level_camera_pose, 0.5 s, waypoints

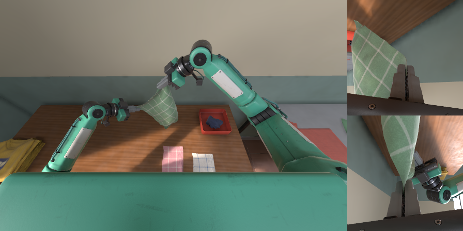R -59 342 405, -71 70 9, 3 15 -99, 2. L -201 510 410, 63 58 52, -50 -21 84, 2. Base. Head 0 54. Camera 1539, 0 81 58, 100 0 0
R485585351429570509503515401002 L450628352563558552450479584002 B500500500 E500500

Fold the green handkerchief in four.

R479591351424565507502513401000 L434623352553578535467481592003
